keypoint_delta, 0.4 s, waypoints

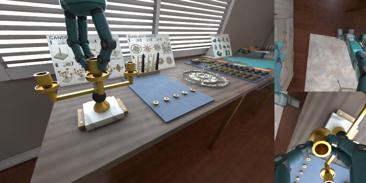R -92 58 225, 0 100 0, -85 0 53, 21, tips 0 -19 145, 12 19 147, -12 19 146. L -452 -121 -257, 0 100 0, 83 0 56, 126, tips 0 75 145, 12 -74 147, -12 -74 147. Base. Head -34 30. Camera 275, 0 50 87, 100 0 0

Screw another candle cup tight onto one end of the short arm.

R499500500468500496531500504t500531484i500474489m500475490 L500500500 B500500500
